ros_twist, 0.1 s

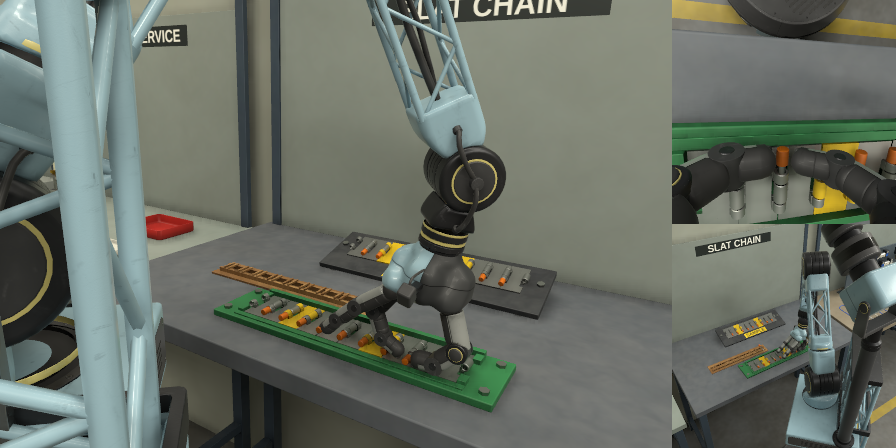R 238 -433 24, 13 16 -98, 68 71 20, 11, tips 0 -19 158, 30 117 163, 0 16 160, -30 119 162. Camera -375 -205 394, 95 -19 -26, -19 -98 2

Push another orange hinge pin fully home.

twist: {linear: {x: -0.014, y: 0.018, z: -0.001}, angular: {x: 0.00, y: 0.00, z: 0.00}}
gripper: {position: 0.012}
thumb: {thumb_x: 0.000, thumb_y: 0.000, thumb_z: 0.000}
index: {index_x: 0.000, index_y: 0.011, index_z: -0.008}
middle: {middle_x: 0.000, middle_y: 0.000, middle_z: 0.000}
ring: {ring_x: 0.000, ring_y: 0.000, ring_z: 0.000}
